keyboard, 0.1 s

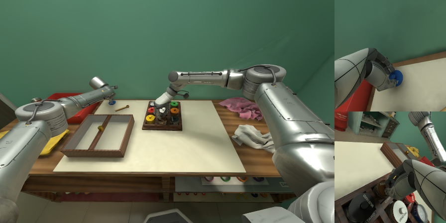R -32 477 491, -4 100 -3, -90 -5 -43, 6, tips 17 39 134, 27 65 136, 7 58 134, -11 45 64. L -442 519 712, -3 100 5, 43 6 -90, 23, tips 15 -31 134, 26 -70 135, 7 -70 135, -11 -43 71. Base. Camera 562, 0 67 74, 100 0 0

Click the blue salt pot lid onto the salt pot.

R> d1 r4 z3 thumb 0 -2 0 middle 0 2 0 L> f3 w1 x13 thumb 0 -1 0 index 0 -2 0 middle 0 -2 0
